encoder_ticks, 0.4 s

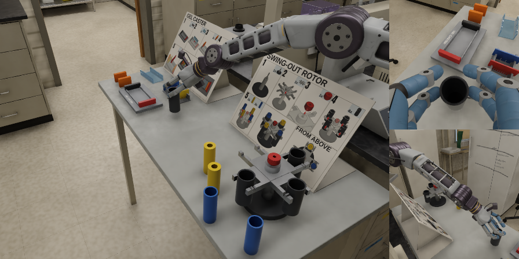R joints 27 76 43 26 12 59, 1056 -423 124, 72 -27 -64, -35 -94 1, 26, tips 18 -22 146, 18 20 146, -18 27 148, -18 -28 148. Torso joints 549. Base. Camera 792 602 680, 14 -80 -58, -99 -17 0
2360,2913,2541,2348,2180,2723,26,18,-22,146,18,20,146,-18,27,148,-18,-28,148,549,0,0,2048

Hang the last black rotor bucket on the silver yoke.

2334,2745,2800,2407,2078,2691,30,18,-23,146,18,23,147,-18,18,146,-18,-18,146,549,0,0,2048
